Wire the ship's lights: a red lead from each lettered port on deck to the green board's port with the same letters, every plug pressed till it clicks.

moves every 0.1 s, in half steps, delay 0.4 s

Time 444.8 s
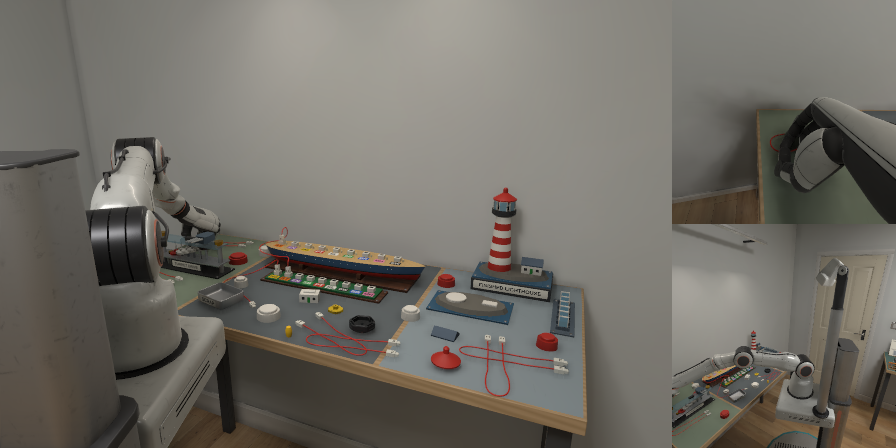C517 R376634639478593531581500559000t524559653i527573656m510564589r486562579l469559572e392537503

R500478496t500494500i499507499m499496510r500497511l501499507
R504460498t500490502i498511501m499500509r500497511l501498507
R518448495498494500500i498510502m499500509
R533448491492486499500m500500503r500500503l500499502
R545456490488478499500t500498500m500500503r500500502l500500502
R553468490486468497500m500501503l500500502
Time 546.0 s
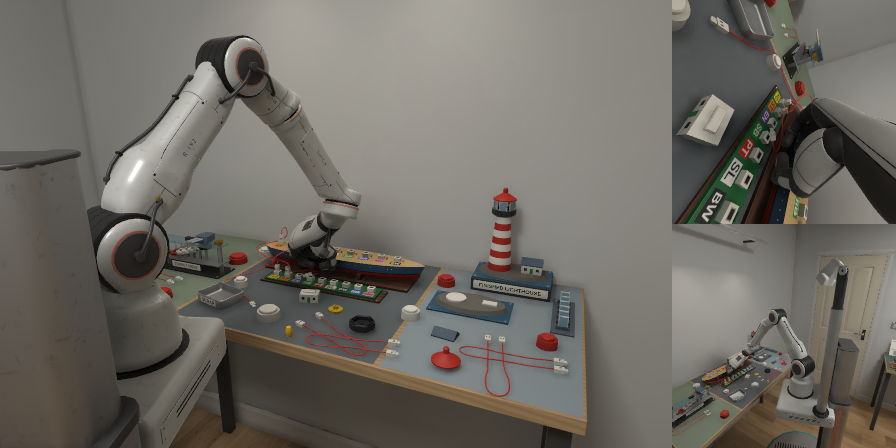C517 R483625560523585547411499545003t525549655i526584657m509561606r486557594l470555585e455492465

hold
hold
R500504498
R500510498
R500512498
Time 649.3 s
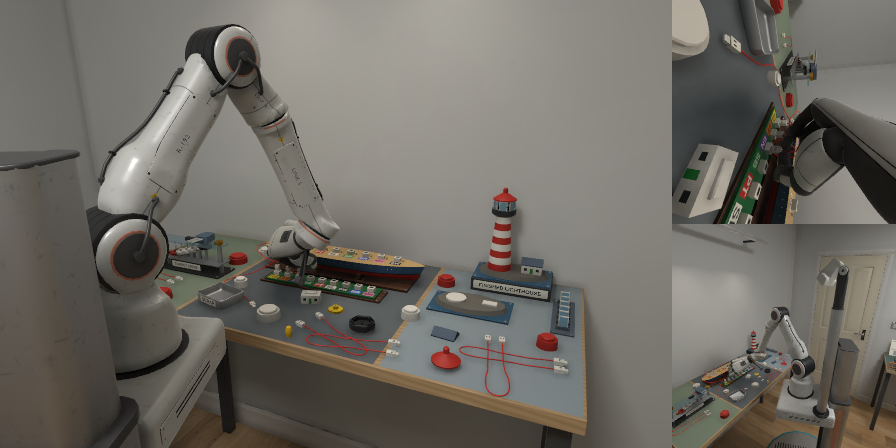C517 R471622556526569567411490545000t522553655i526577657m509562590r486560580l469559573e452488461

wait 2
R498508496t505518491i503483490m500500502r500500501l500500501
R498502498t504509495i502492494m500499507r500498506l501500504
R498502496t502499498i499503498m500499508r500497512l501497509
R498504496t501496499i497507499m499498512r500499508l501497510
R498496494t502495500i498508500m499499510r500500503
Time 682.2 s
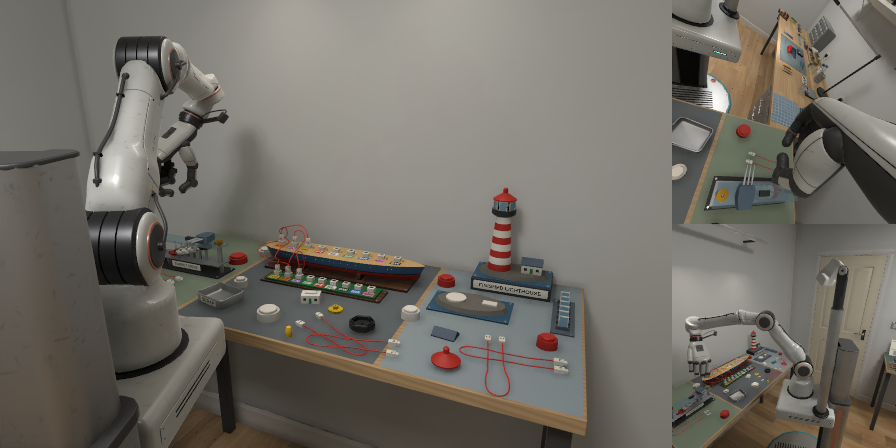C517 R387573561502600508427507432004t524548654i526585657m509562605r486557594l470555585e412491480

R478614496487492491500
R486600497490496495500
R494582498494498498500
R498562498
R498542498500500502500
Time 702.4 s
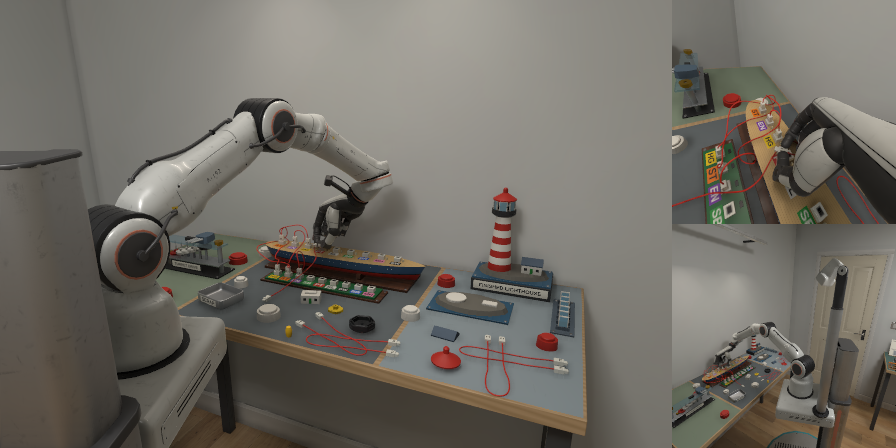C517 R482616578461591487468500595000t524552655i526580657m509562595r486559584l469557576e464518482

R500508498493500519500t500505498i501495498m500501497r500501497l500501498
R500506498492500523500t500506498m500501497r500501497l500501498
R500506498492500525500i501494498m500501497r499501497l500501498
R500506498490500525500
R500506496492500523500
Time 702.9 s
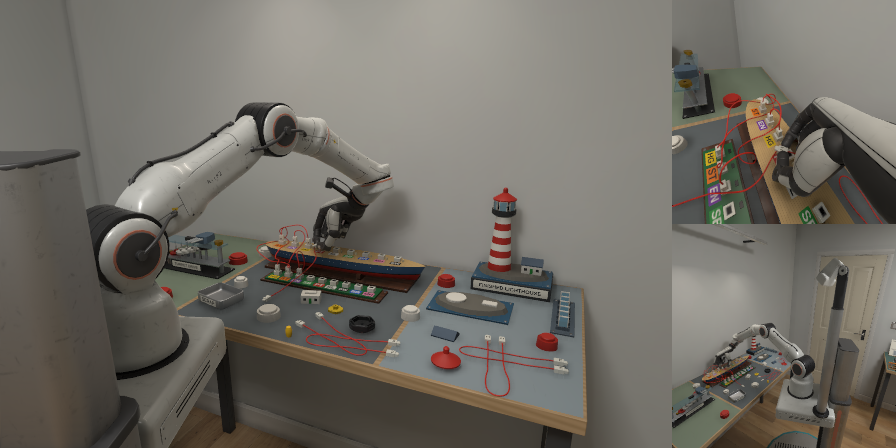C517 R482617578458589486468500595000t525552654i526580656m509563594r486560583l470558576e466521483

R498506496495500516500m500500499l500500499
hold
R498506496498500502500
R498504496
Rt500509497i501493497m500500501l501500501
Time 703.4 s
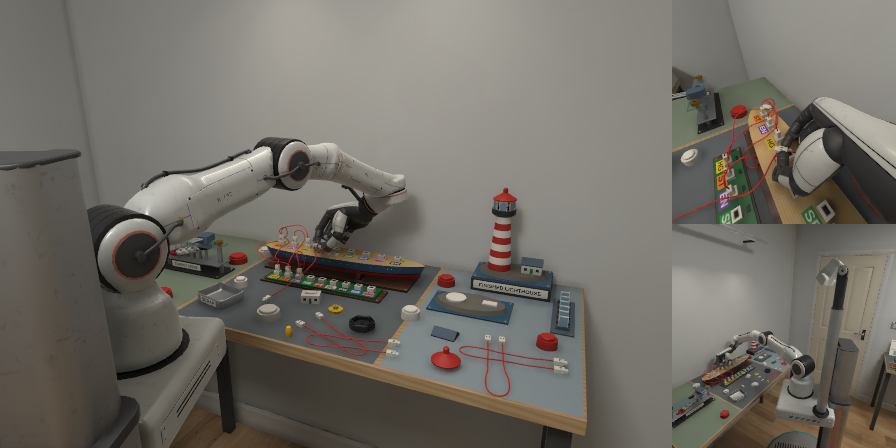C517 R482617578440578480468500595000t525552654i526580656m509564590r485561580l469559573e471539486

Rt502517492i503485492m500499503r500499502l501499502
R498502496t503525487i505478487m500499502
Rt503526486i505477486r501500500l501500500
Rm500501498r500501498
Ri505477486
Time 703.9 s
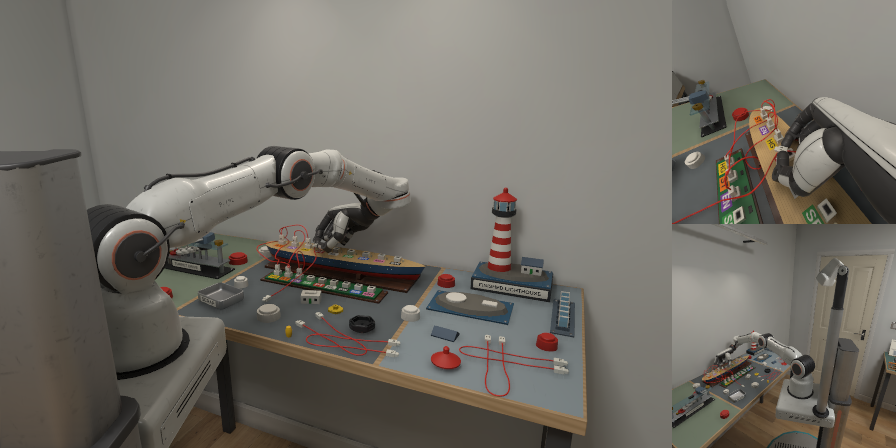C517 R482617578438576479468500595000t525552654i526580656m509564590r485561580l468559573e472542486

Rl500501499
R498498496
R498494496
R498484498
R498472498t503521489i504480489m500500499r500501499
R498460496t502517491i503484491m500501497r500501497l500501498
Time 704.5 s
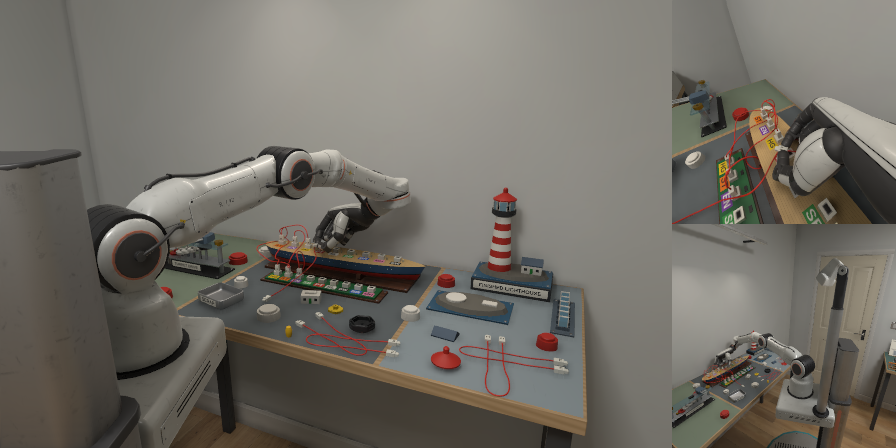C517 R482617578438575479468500595000t525553654i526579656m509564589r486561580l469559573e472542486

R496452494504500498500t501513494i502488494r500501497
R495434488516496495500t501511495i502489495m500500499r500501499l501500499
R496422478528490494500m500499501r500500501l501499501
R496424470541486491500t502513494i502488494
R493440466553484486500t503516492i503485492m500500501
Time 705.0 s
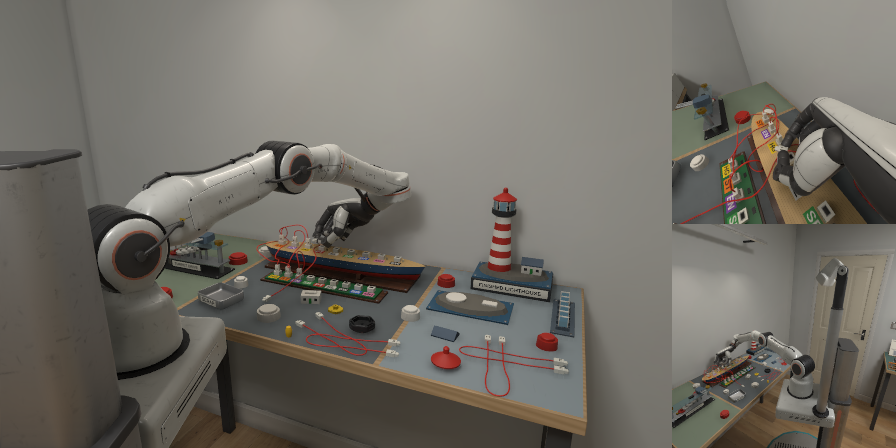C517 R482612578438575479468500595000t524553654i526580656m509565588r486562579l468560571e471538485

R491454465557486482500t503518490i504483490m500500501l501500501
R493466464555488480500t503521489i504481489
R493478466550492478500t503523488i501478487
R492486469548494474500t505525485i499477485
R491494467546496470500t506524487i503478487
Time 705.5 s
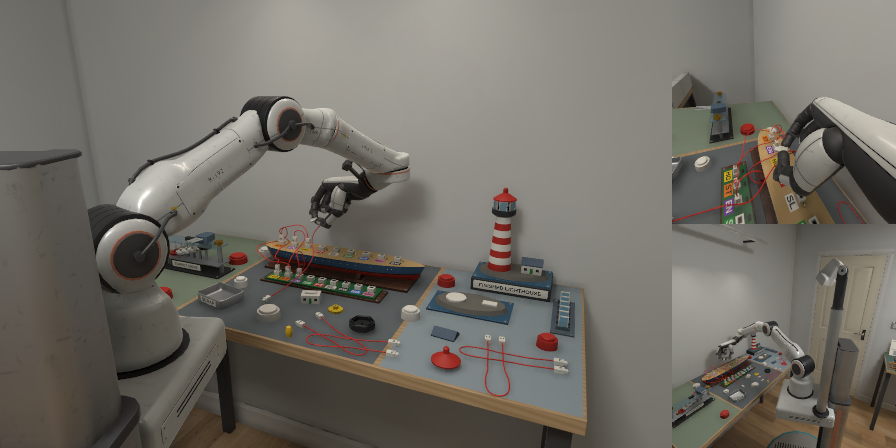C517 R481595574446584499459474587000t524553654i526580656m509564588r486562579l468560571e468514476

R491500467544496469500t505520490i503482490m500500499r499500499l500500499
R491508467541498465500t504515492i502486493m500501498r499501498l500501499
R490512469539500461500t504512494i502490495m500501499r500501499
R488518469535500459500l501500501
R490526469531500457500m500499501r500499501
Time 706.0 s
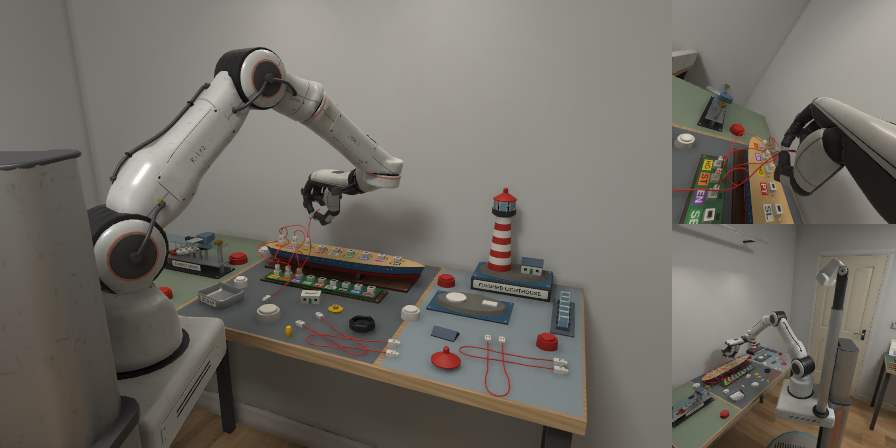C517 R480589567467586539443449565000t523553654i526579656m509564588r486562579l469560572e461495463

R492534469527500454500l501499501
R490542471522500452500m500499501
R490558471516498453500t502514493i502486493m500500501
R490572471513498457500t502512494i502489494
R494580476506498469500t502513494i502488494
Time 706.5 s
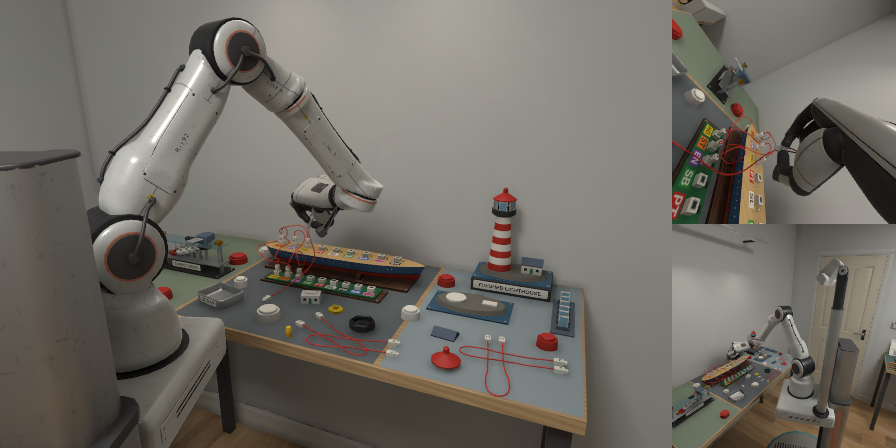C517 R480593560498573568425454547000t525553654i526580656m509565587r486562578l468560571e454485455

R497578482499498482500
R497562490496498494500t503514493i503486493
R498542496494500502500t503517491i503484491
R500520498t503516492
Rt501512495i502488494m500500499r500501499
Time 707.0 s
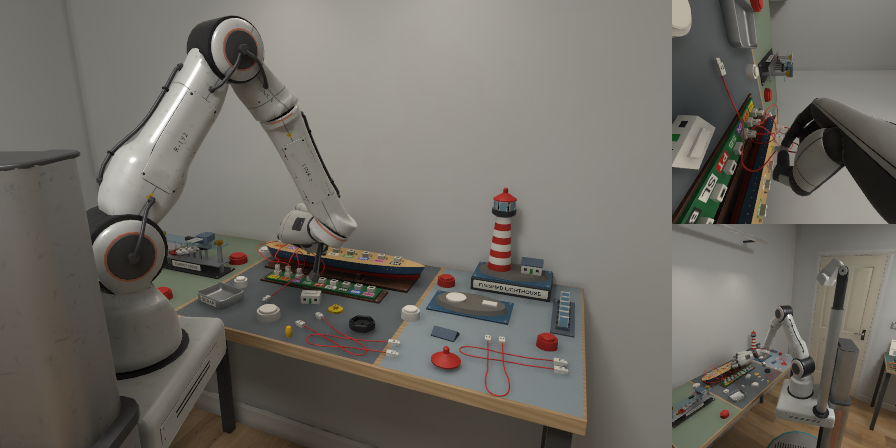C517 R479610553524558578411481542000t525553654i526580656m509564589r486561579l468560572e455486456

hold
hold
Rm500500501r499500500
hold
R500500496500500502500
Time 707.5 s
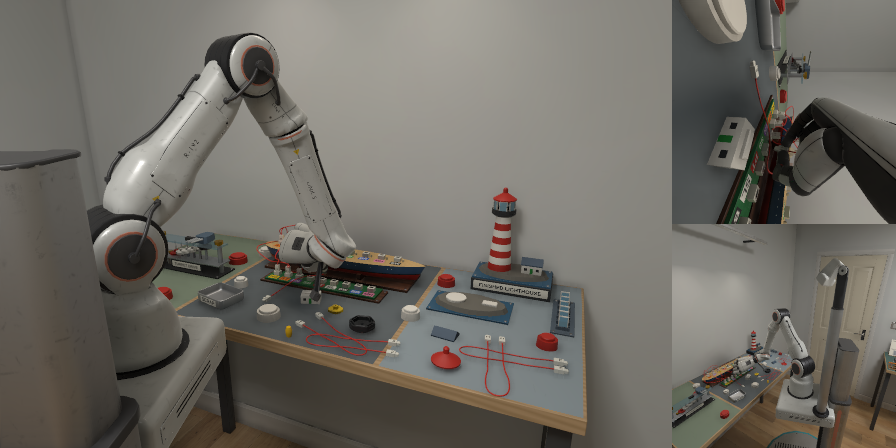C517 R479620552525560577411483542000t524553654i526580656m509564588r486561579l468560572e459491459

R499504490498498506500
R501508486499498508500
R501508486499498508500
R499508488500498506500
R498508494
R498508500
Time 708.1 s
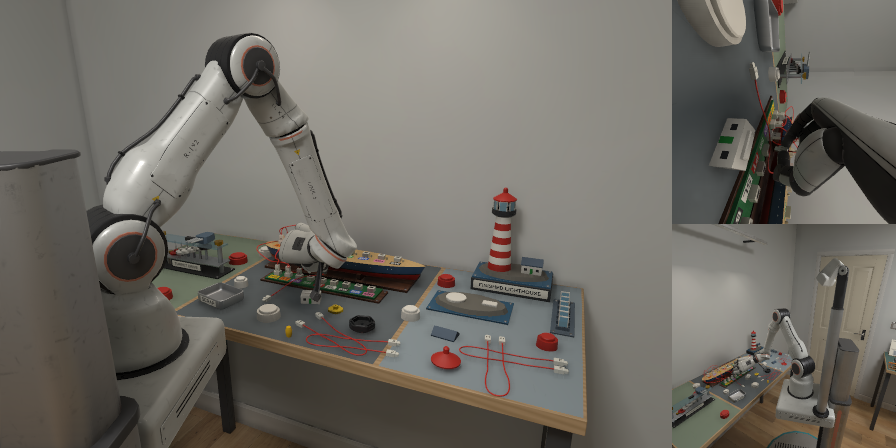C517 R479620551523561576411482541000t524553654i526580657m509564589r485562579l468560572e460492459

R501504510
R505500516
R506498520
R505498518
R505498516
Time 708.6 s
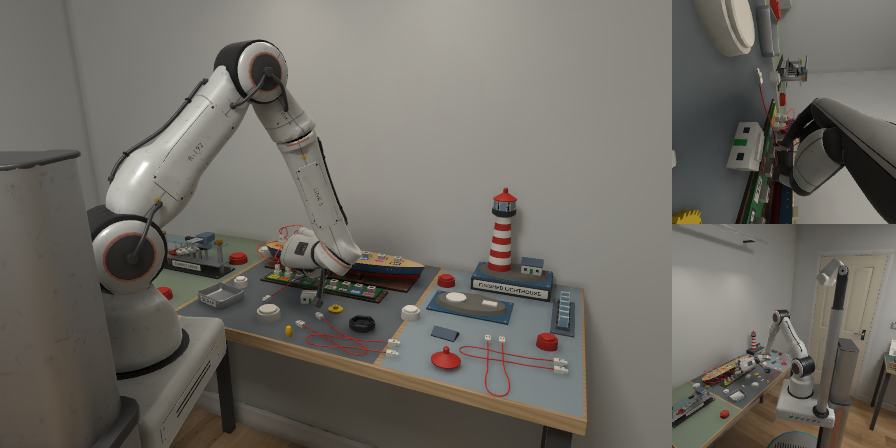C517 R479623549519561577411478540000t524553654i526580657m509564589r485562579l468560572e463494460

R503496510t503515493i503485492
R500494500t503518491i504483490
R499492492500502500500t503520490i504481489
R497498490t503523488i502478487
R495506492t504525485i500477485
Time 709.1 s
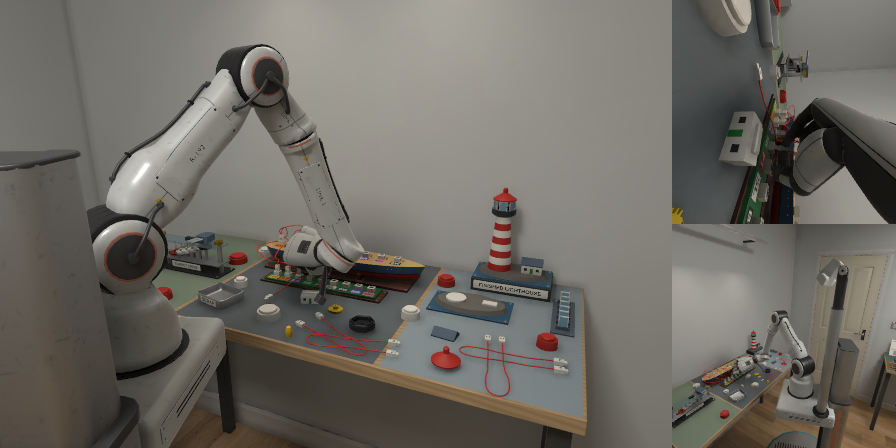C517 R480623553519562576411478540000t524553654i526580656m509564589r485562579l468560572e463496462

R498504498t505523487i504478487
R498504500t504519490i503482490m500501498r500501498l500501499
R498502496t504515493i503486493m500501497l500501498
R500502494t503512494i502488494m500500498l500500499
R498504498t503515493i501485492m500499501r500500501l501499501
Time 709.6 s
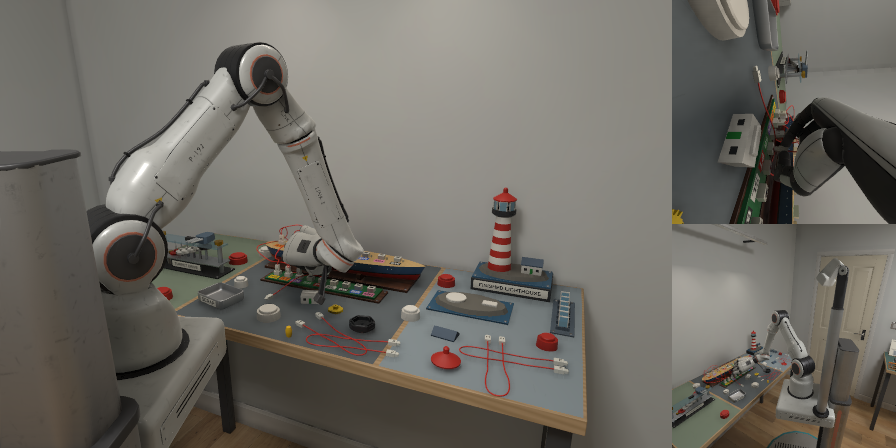C517 R480623552519562576411478541000t523553654i527579656m509564589r485562579l468560572e463495461

R498504502t504518491i502483490
R498502500t504521490i504481489m500500502
Rt505523488i505479487
Rt505525486i505476485r500499500
Rt506526486
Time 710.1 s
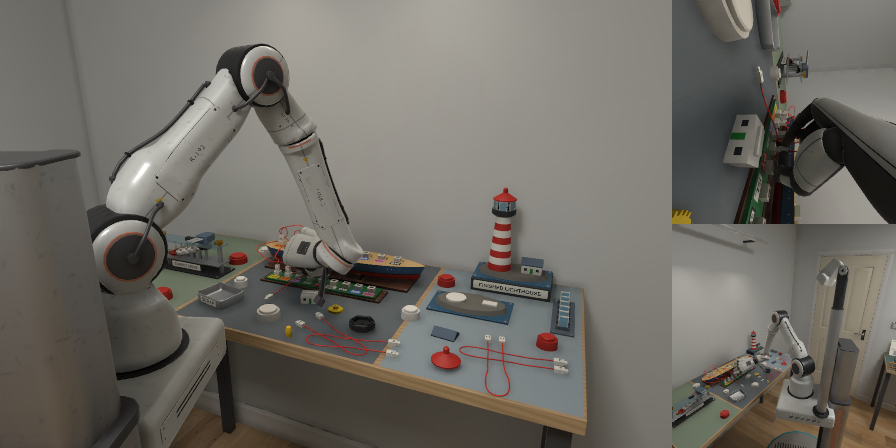C517 R480624552519562576411478541000t523553654i526579656m509564587r485562578l468560571e463495461

hold
hold
R496502498
R496502496
R496502496500500502500
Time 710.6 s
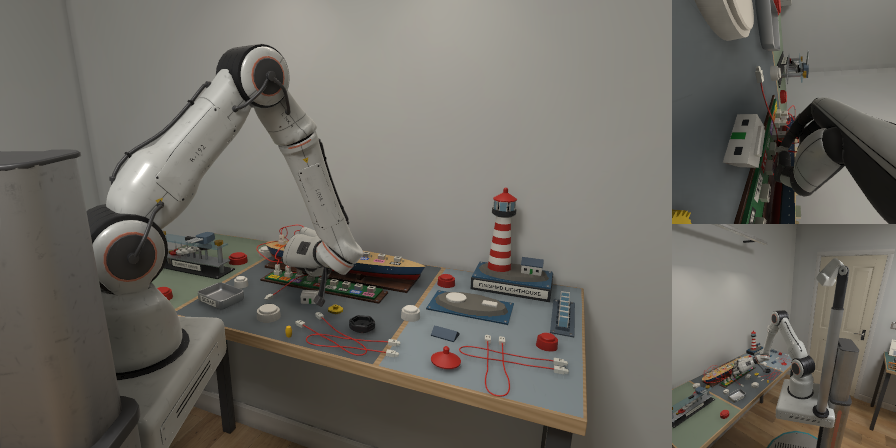C517 R480624552519562576411478541000t522553654i526579656m509564589r486561579l468559572e463495462

R496504496
R496506498
R496508498
hold
R496510498
hold
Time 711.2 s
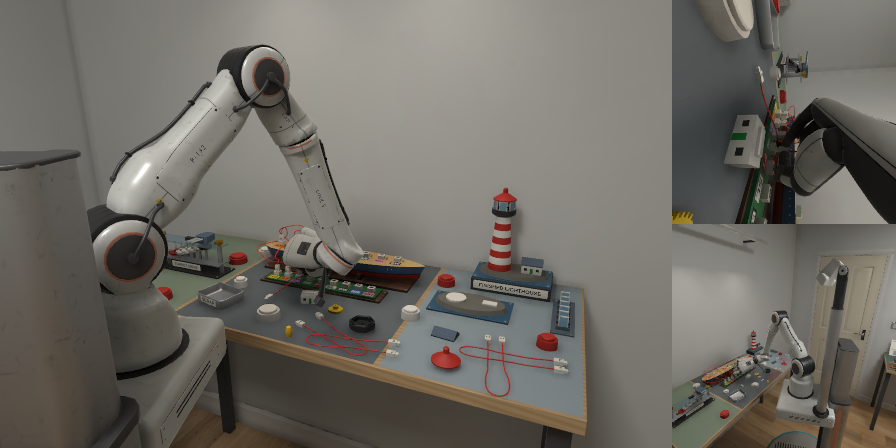C517 R480624552519562576412477541000t522553654i526579656m509564589r486561579l468559572e464496462

hold
R496506498
R498502498
R498500498502500502500
R498500496502500504500
R496500496502500504500
R496502496504500506500
hold
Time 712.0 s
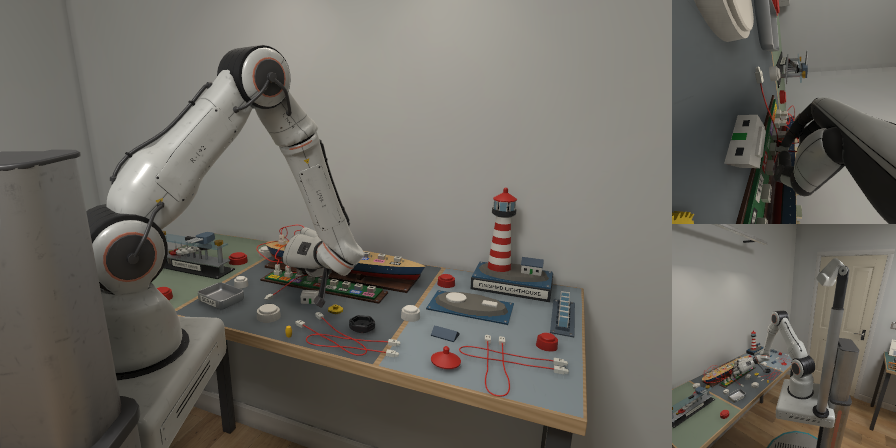C517 R480624552519562576412476541000t522553654i526579656m509564589r486561579l468559572e464496462

R496504496
R496508498
R498510498500500502500
R498512498
R498514498500500504500
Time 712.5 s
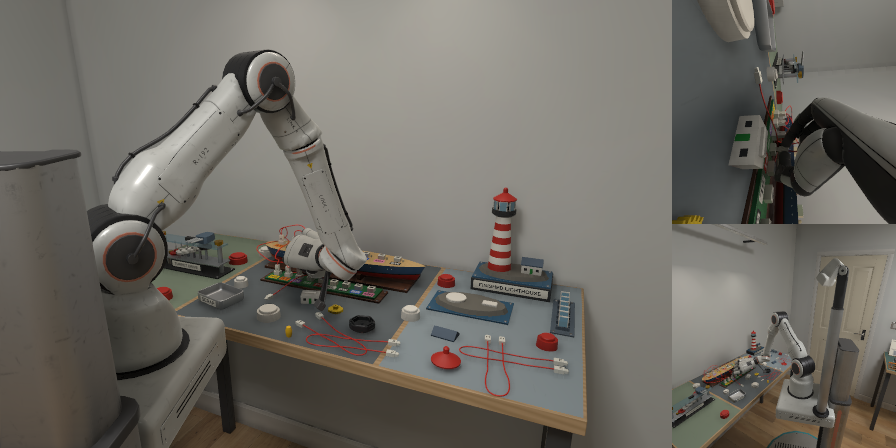C517 R480624552516560578413472540000t522553654i526579656m509564589r486561579l468559572e466498462

hold
hold
hold
R498508498
R498506498
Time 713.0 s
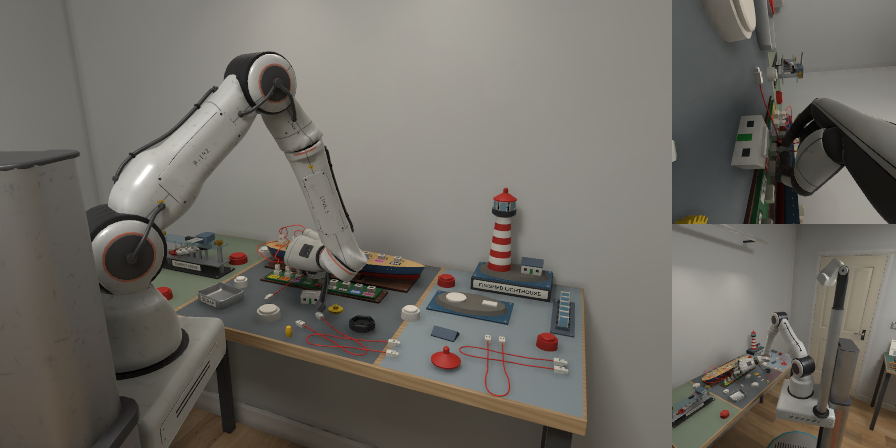C517 R480624552515560578413471540000t520554654i526580656m509564589r486561579l468559572e466499462

R498504496
hold
R496506494
hold
R496506494500500500500
R496508494
R498510494
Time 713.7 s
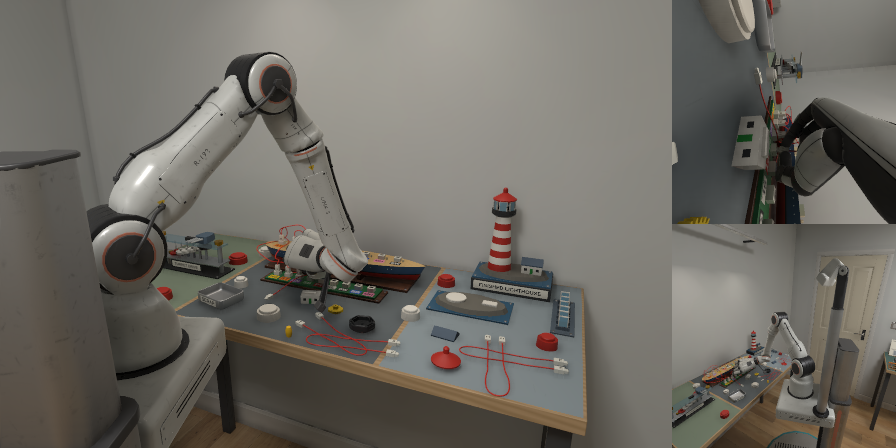C517 R479624552515560578413470540000t520554654i526579656m509564589r486561579l468559572e466498462

R498512496
hold
R498514496
hold
hold
R498506498
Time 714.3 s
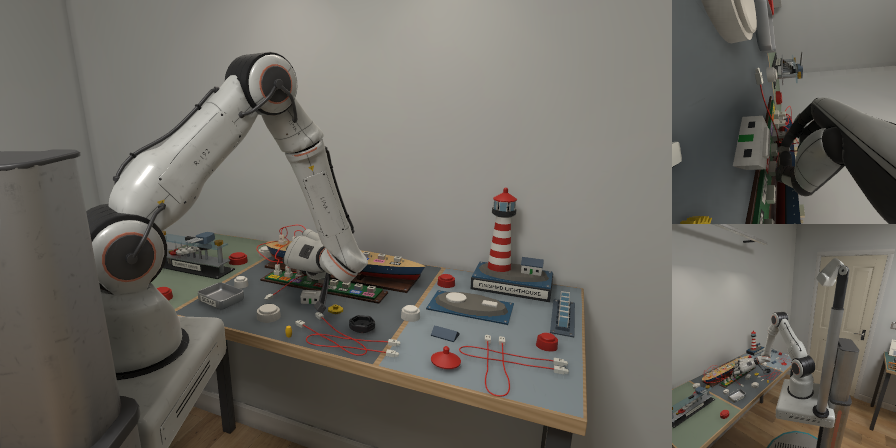C517 R479625552515560579413470540000t520554654i526580656m509564589r486561579l468559572e467499462

R498500500
R500494500
R500486498500500498500
R498472498495500488500t507524487i505477486
R496462498492500481500t506521489i505479488r500501500
R496472498495500486500t505517491i503483490m500500499r500501499
Rt504513494i502487493
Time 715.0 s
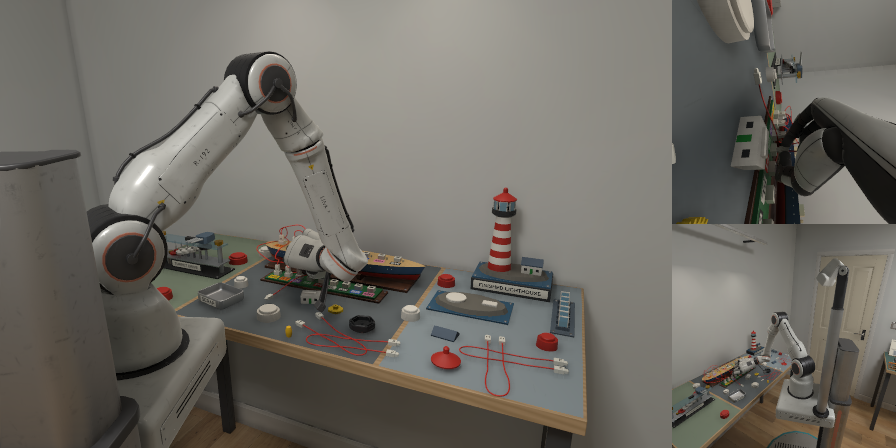C517 R480624552515561578413470540000t521554654i526579656m509564589r486561579l468559572e466498462

Rt504514493i499486492
R502498500500500500500t505512494i495489494
Rm500500501
Rr499500500
Rt503513494
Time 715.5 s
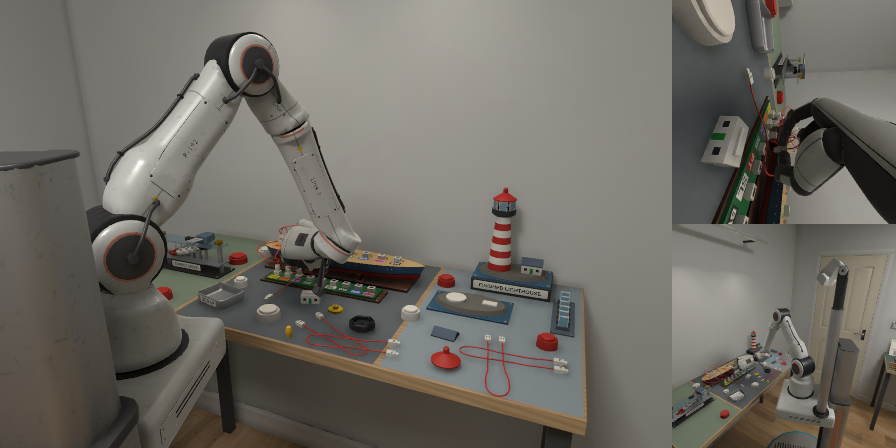C517 R479618552521562576411480541000t522554655i533578656m509564588r486562579l468559571e460491459

R498492496
R493474490502500498500
R489450485504502496500
R484430479504502494500
R476414476502506498500i502487493l501500501
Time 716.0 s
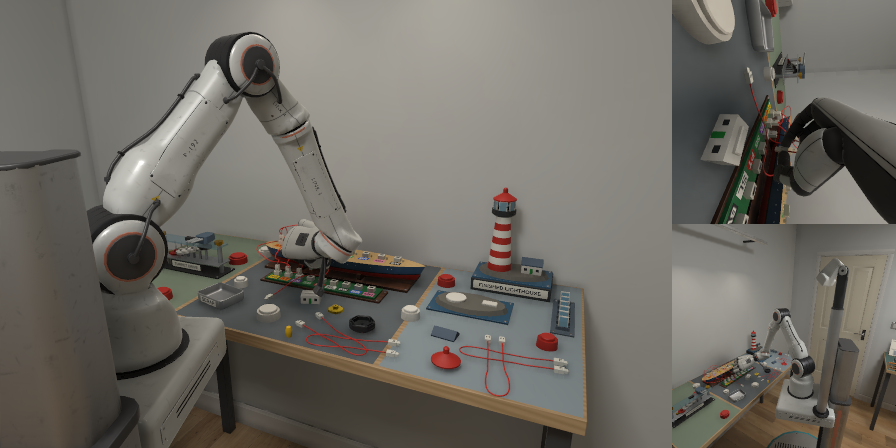C517 R480618552521562576411480541000t523553654i526579657m509564589r485562579l468559571e460491459

R464402477497512510500
R454408479490520525500t504516492i503485491
R453440486483526539500t504519490i503482489
R453468492478530550500t505521489i503480488
R458490495474530554500t505524487i501478486
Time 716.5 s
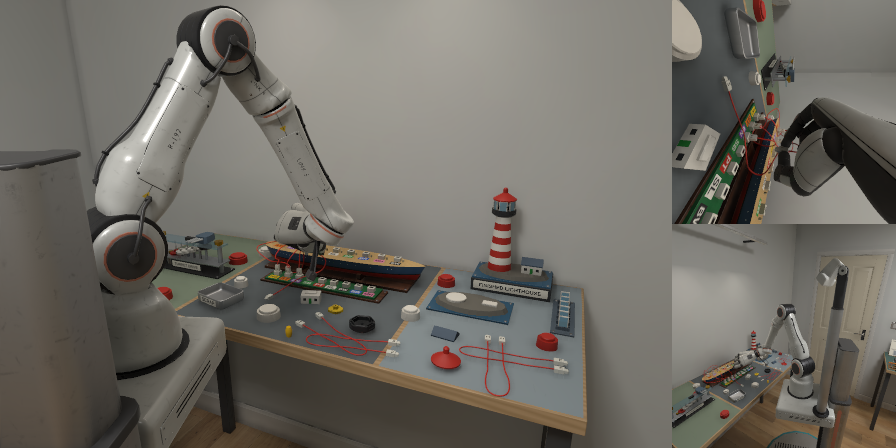C517 R477604548525560576411482543000t523553654i526579657m509564589r485562579l468559572e449481450

R461504495474530554500t506526485i501476484
R465516495474532552500i504476485
R465524495472532552500t507526486
R465532495472532550500
R467542494472534548500
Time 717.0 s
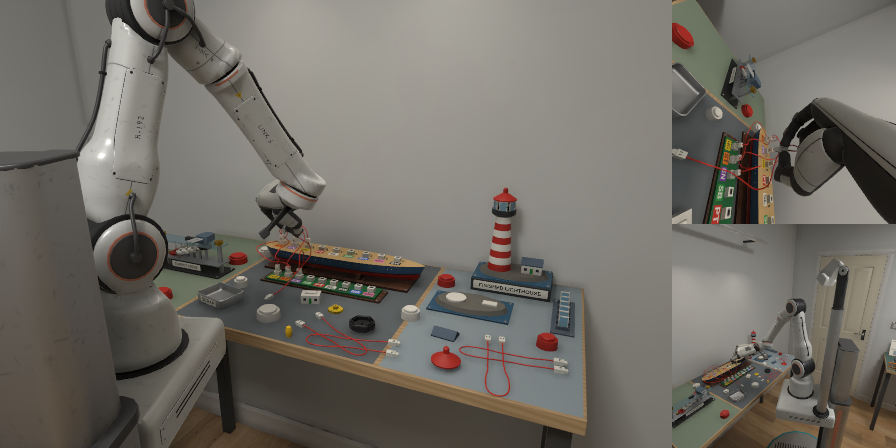C517 R464590543515580558436463568000t522553654i527579656m509564589r485562579l468559572e432471437

R467552494472534548500
R467562494470534548500
R467576494466534547500
R469586494467528541500
R478586496472520530500
